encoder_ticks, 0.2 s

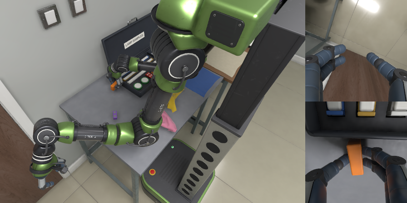R joints -31 15 76 -23 -51 -147, 577 31 834, 8 1 -100, -99 -10 -8, 16, tips 0 -17 144, 12 16 147, -12 16 147. L joints 53 6 109 -33 -91 -131, 303 609 959, 0 0 -100, -34 94 0, 37, tips 0 28 146, 12 -26 147, -12 -26 147. Torso joints 698. Base. Camera -123 614 1761, 36 -52 -77, -78 -62 5
1699,2214,2911,1789,1471,379,16,0,-17,144,12,16,147,-12,16,147,2647,2120,3289,1677,1014,558,37,0,28,146,12,-26,147,-12,-26,147,698,0,0,2048

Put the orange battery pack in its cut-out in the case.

1686,2206,2933,1793,1447,380,2,0,-1,138,12,0,140,-12,1,141,2648,2120,3289,1677,1014,558,37,0,28,146,12,-26,146,-12,-26,147,698,0,0,2048
